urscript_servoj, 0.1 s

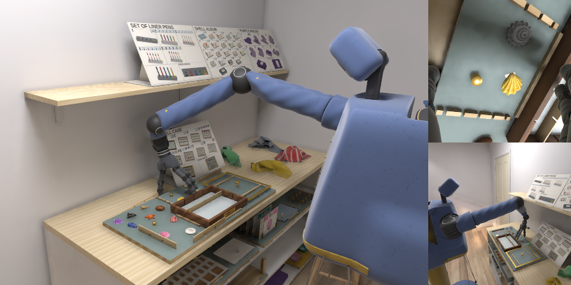R joints 105 6 -134 68 -72 42 -50, 848 -85 52, -33 -9 -94, -91 -24 34, 152, tips 0 -92 177, 15 90 178, -15 90 178. Torso joints 678. Base. Camera -80 1105 772, 50 -81 -30, -85 -53 3
servoj([1.8268, 0.1079, -2.3320, 1.1844, -1.2613, 0.7383, -0.8725])
rq_move(0)
set_thumb([0.000, -0.092, 0.177])
set_index([0.015, 0.090, 0.178])
set_middle([-0.015, 0.090, 0.178])
set_torso([0.678])
set_base([0.000, 0.000, 0.0000])

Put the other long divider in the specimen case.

servoj([1.8122, 0.0855, -2.3113, 1.1530, -1.2724, 0.7495, -0.8307])
set_middle([-0.015, 0.091, 0.178])
set_base([0.000, 0.000, -0.0003])
